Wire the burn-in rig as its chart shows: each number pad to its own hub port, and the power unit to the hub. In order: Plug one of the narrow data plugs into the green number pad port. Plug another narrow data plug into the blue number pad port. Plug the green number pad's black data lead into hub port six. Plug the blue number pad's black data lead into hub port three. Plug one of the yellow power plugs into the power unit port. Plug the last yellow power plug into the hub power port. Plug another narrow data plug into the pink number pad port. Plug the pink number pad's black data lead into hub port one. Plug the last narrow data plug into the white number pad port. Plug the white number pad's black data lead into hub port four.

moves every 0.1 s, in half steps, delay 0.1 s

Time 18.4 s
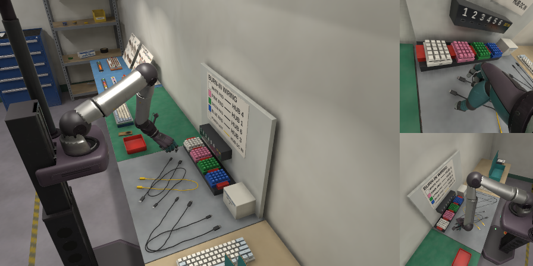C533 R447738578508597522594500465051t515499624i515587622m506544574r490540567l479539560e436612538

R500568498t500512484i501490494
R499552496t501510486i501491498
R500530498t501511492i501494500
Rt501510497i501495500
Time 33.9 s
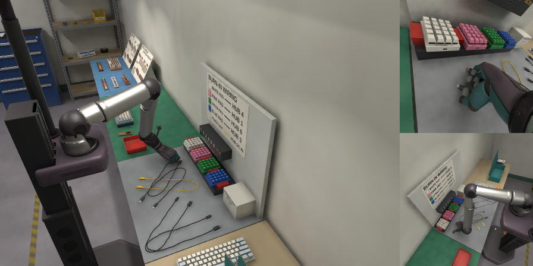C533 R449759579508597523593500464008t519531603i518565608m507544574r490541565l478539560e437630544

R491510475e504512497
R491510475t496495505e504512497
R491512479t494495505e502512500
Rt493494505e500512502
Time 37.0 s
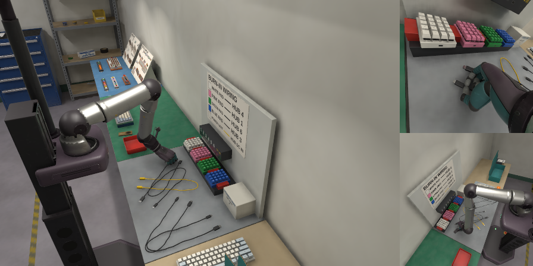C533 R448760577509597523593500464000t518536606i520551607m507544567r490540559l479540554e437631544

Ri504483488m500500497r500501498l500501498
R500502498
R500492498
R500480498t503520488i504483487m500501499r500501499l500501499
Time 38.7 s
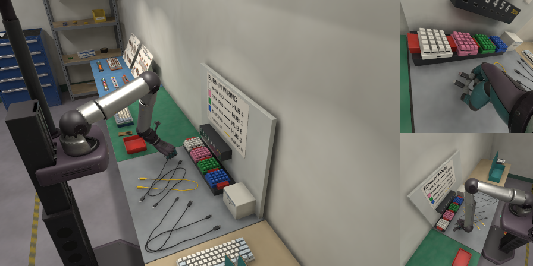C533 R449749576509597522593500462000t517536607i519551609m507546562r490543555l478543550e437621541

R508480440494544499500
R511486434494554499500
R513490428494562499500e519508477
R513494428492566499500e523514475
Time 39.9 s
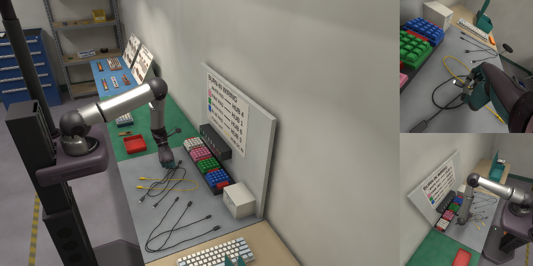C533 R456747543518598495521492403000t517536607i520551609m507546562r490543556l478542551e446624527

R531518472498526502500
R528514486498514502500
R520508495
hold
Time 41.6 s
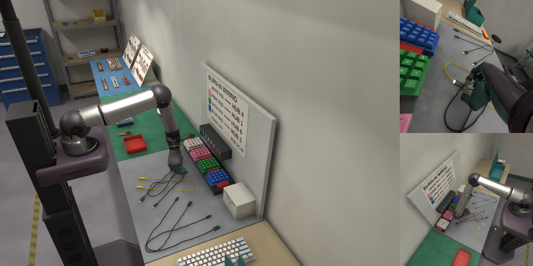C533 R466750539515599493503492400000t517536607i520551609m507546562r490543556l478542551e450629522

R546496514506494501500
R546496512506494501500
R540498511506494501500
R534498510
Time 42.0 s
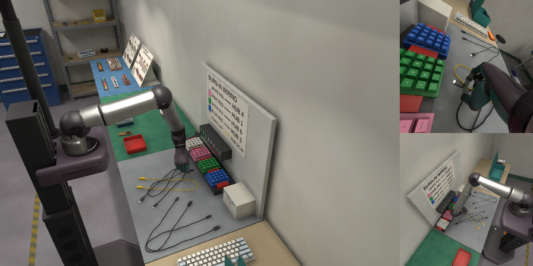C533 R474750542514599496507495400000t517536607i520551609m507546562r490543556l478542551e451630520

R525498509
R517498506
hold
hold
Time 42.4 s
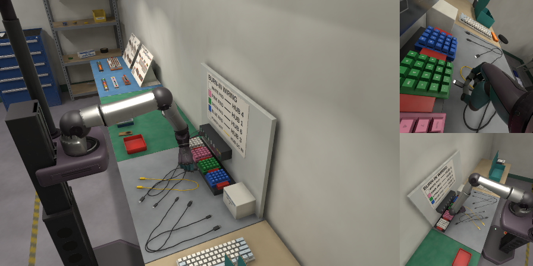C533 R480750543514599498508497400000t517536607i520551609m507546562r490543556l478542551e451631520

R500498498
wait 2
R501498494502490502500
R503498490502480502500
R504498485502470502500
R504498485502468502500
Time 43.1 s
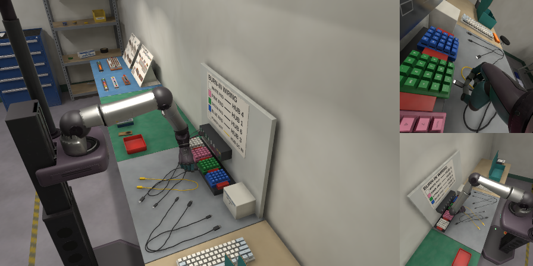C533 R480750543513599500513498401000t517536607i520551609m507546562r490543556l478542551e451630519

R502498486500468500500
R503498490500472500500
R505498493
R508498497500490500500
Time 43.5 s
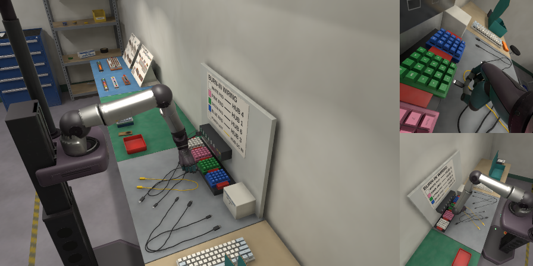C533 R481749541512599502531498405000t517536607i520551609m507546562r490543556l478542551e451626518

R508498501
R508498501
R508500501
R510498503t501513493i502488491
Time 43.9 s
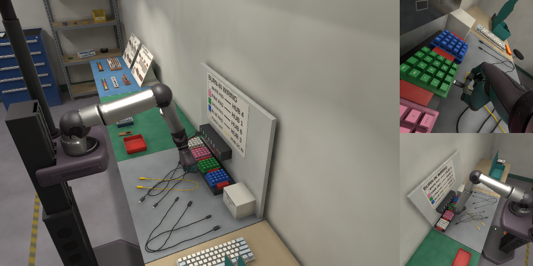C533 R482750541512599503535498406000t517536607i520551609m507546562r490543556l478542551e451626518

Rt502515492i502486490
Rt503516490i503485488
Rt503518489i503483487
Rt504520487i504482485
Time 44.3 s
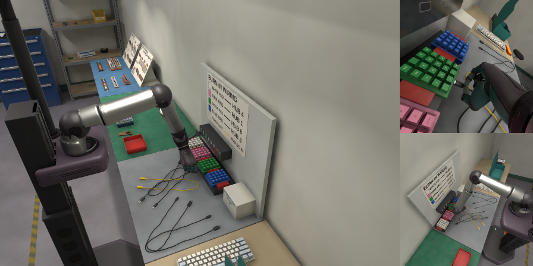C533 R482750541512599503535498406000t516537607i520551609m507546562r490543556l478542551e451626518

Rt504521487i504481484
hold
hold
R510498501
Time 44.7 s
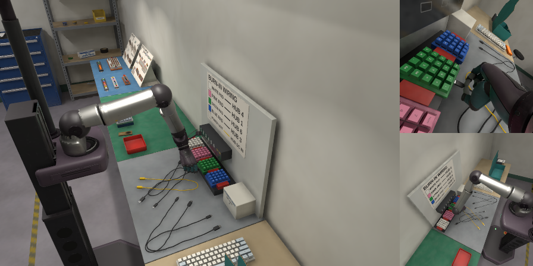C533 R482750542512599503535498406000t516537607i519551609m507546562r490543556l478542551e451627518

R514498502
R517498504
R519498504
hold
hold
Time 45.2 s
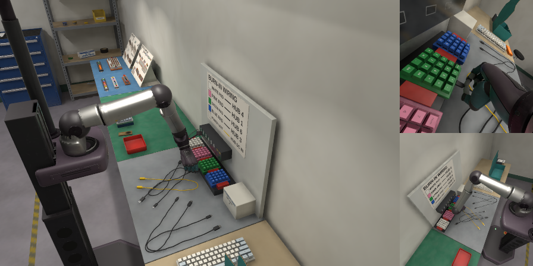C533 R483750542512599503535498406000t516537607i519551609m507546562r490543556l478542551e451627518

R508498499
R504498497
R497498496
R495498495
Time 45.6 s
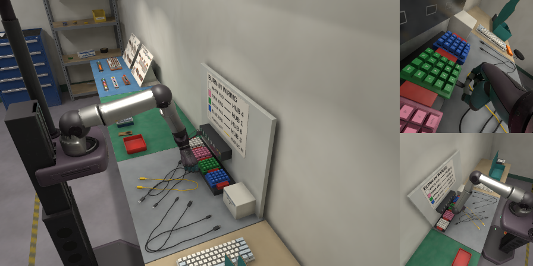C533 R483750542512599503535498406000t516537607i519551609m507546562r490543556l478542551e451627518

R495498493
R495498493
hold
hold
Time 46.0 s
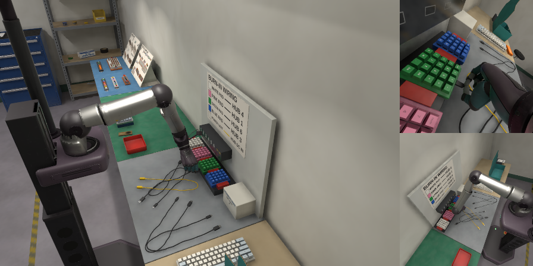C533 R483750542512599503535498406000t517537607i519551609m507546562r490543556l478542551e451626518

hold
Rt504519488i504484486m500499501r500500501
Rt502509494i501495493m500499505r500500503l501498502
Rt501497499i499509498m499499507r500498508l500499505
Rt501492499i499514499m499499510r500498505l501498505
Rt500490500i498515500r500499503l500499504
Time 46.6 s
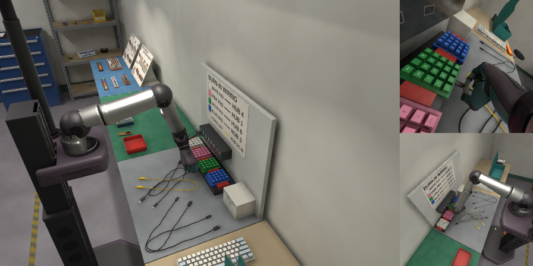C533 R483750542512599503535498406000t517537606i519552607m507544566r490542559l479540553e451626518

Ri499508501m500500505r500500502l500500502
Rt500498500m500500502l500500502
Rr500500502
R498490498i500499500r500500502l501500502
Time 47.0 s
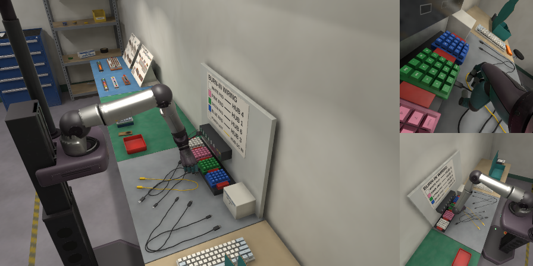C533 R483750541512599503535498406012t518528606i518566608m506544574r490541564l478540558e451626517

R496474497
R482456488
R464446474r500499501l500500501
R453448464500486500500
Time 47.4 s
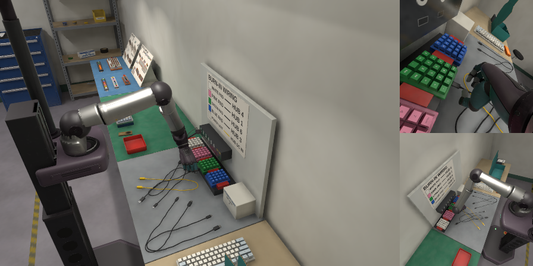C533 R481745541512599503535498406011t518528606i518565608m506543574r490541565l479540559e451623517

R454462458502466500500
R461476461502444498500
R465486462502434498500
R467490466502430498500
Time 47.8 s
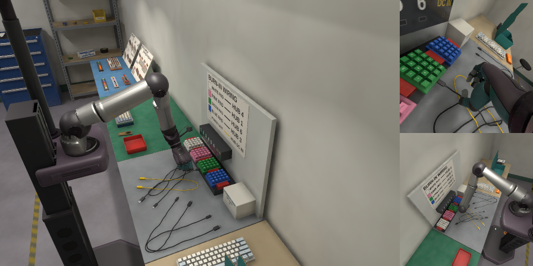C533 R474739535512599506553498415011t518529606i518565608m506543574r490540566l478539560e449612513

R470492468502430500500
R472494469502430500500
R474496471502430500500e503480461
R474498471502430500500
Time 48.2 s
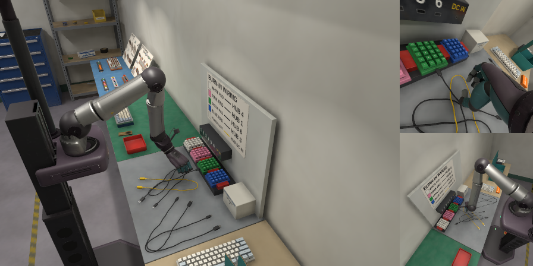C533 R470738530509599511582499443011t518529606i518565608m506543574r490540566l478539560e447606510

R476498473502428500500
R476498473502428500500
R477498475504428499500
R479498475504430499500
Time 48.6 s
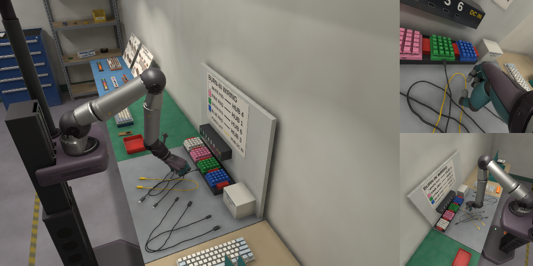C533 R466738526504599514598499481011t518529606i518565608m506543574r490540566l478539560e448604502

R479500477504430499500
R479500477504428499500
R479500479504428499500
R479500477504428501500
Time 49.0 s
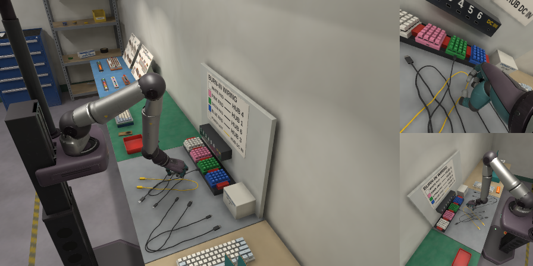C533 R462738523499599516599499516011t518529606i518565608m506543574r490540566l478539560e449603489

R479502479502428502500e489506388
R481502478502428502500e484510381
R481502478502428502500e477518372
R483502478502436502500e474524376
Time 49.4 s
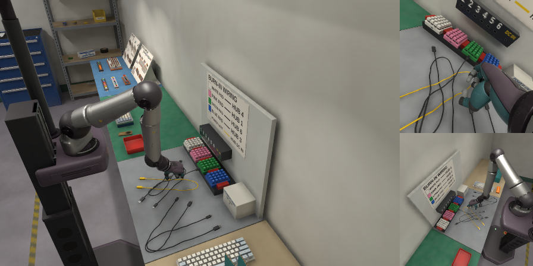C533 R458739519490598515581500559011t518529606i518565608m506543574r490540566l478539560e448604472

R487502479502448500500
R490502485502460500500e470538391
R493500491502468500500e468542397
R493500491502470500500e474536423
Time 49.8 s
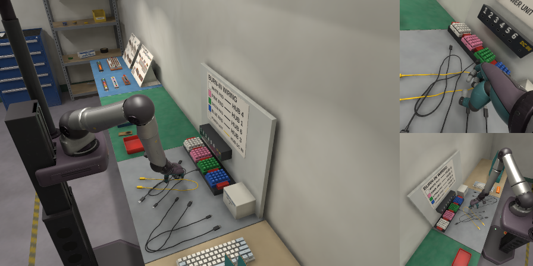C533 R455739516485598512560499580011t518529606i518565608m506543574r490540566l478539560e443608453

R492502487500462500500e501498504
R486506484500448500500
R480506483500436502500
R473504481501430504500
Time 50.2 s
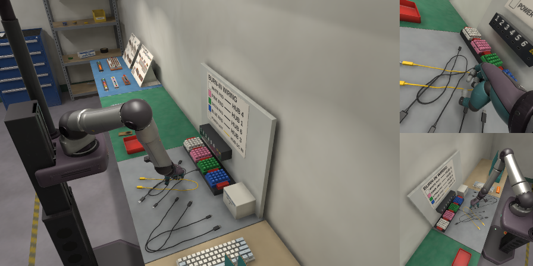C533 R454740513483598509540499592011t518529606i518565608m506543574r490540566l478539560e442610449

R473504477499428504500
R472506473499428504500e524496590
R474508473499428504500e520506576
R474510473498428502500
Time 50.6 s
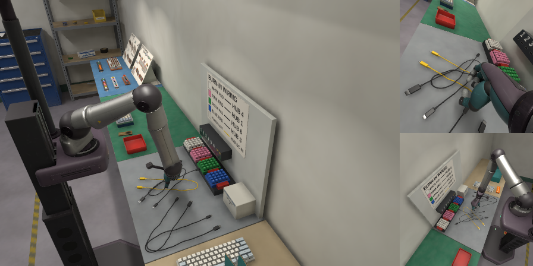C533 R450740510480598502505499600011t518529606i518565608m506543574r490540566l478539560e448605469

R474510473498428502500e516514579
R474512473498430502500e517518597
R474514473498430502500e513518611
R474516473498430502500e508522620
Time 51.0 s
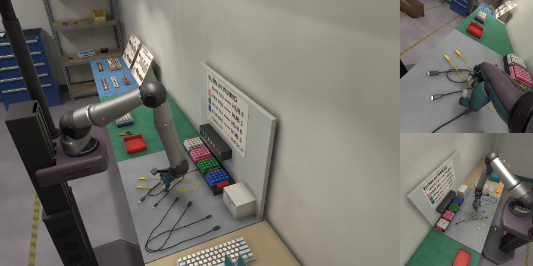C533 R446743505480598492460499592011t518529606i518565608m506543574r490540566l478539560e451607481

R474518471498428502500e502528621
R474522471498430502500e497532617
R474528471498438500500e494538608
R474534471498448500500e494542590
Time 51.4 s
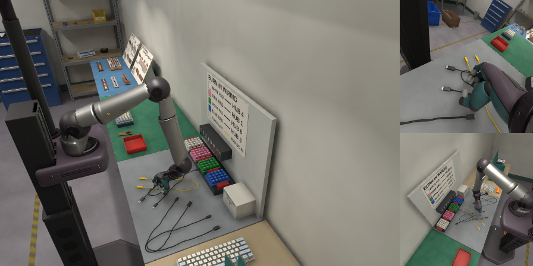C533 R442746500484597484427499568011t518529606i518565608m506543574r490540566l478539560e452611500

R479538475498466500500e495546571
R485540482498480500500
R491532489
R495520495
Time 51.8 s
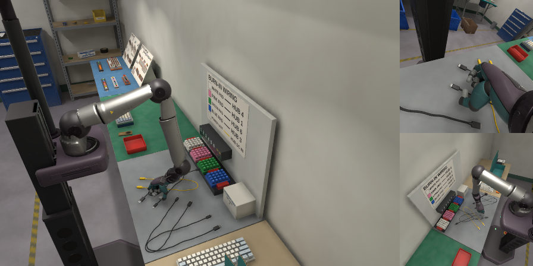C533 R439751496487597480415500553011t518529606i518565608m506543574r490540566l478539560e451619513

hold
hold
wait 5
R498510498t500501500i500499500
R498522498500502500500t500505499i501495498m500500498r500500498l501500499
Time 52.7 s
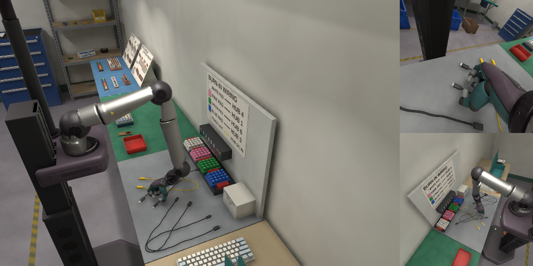C533 R439754496488597480415500552011t518529606i518565608m506543574r490540566l478539560e452621513

R498530498t500503500i500497499m500500499r500500499
R498532498t500507498i501493497m500500498r500501498l500500498
R498526500t500499501i500501501m500500502r500500501l500500501
R498518500m500500502
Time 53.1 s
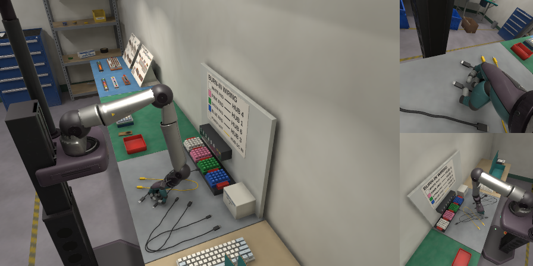C533 R438758496487597480415500553005t518533605i518561606m506543573r490540565l479539559e453625513

hold
R498504498
R500502498
Rt499498501
Ri499501500
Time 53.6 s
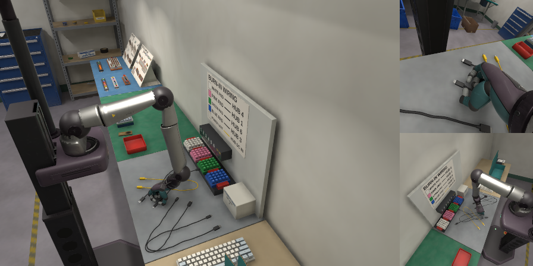C533 R438760496487597480415500553007t518532606i518563607m506543574r490540566l479539560e453627513

hold
Rt500503501i500496501
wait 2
Rt500504500i501495500
Ri501494500
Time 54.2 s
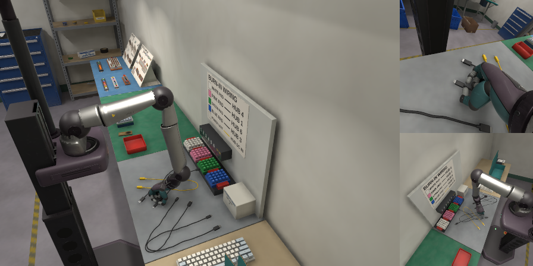C533 R438760496487597480415500553004t518533607i518560608m506543574r490540566l479539560e453627513

Rt500499500
Rt499497500i500495500
Ri500495500
Rt500503499i500496498m500500499l500500499
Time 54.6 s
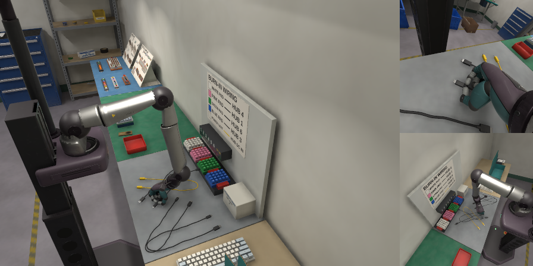C533 R438760496487597480415500553001t518533606i519555608m506543574r490540566l479539560e453627513

Rt501512495i502491494m500500497r500500498l500500498
Rt502519490i503485489r500500497l501500497
Rt502517490i503486490m500500497
Rt502518490i503485490m500500497r500500497l501501497
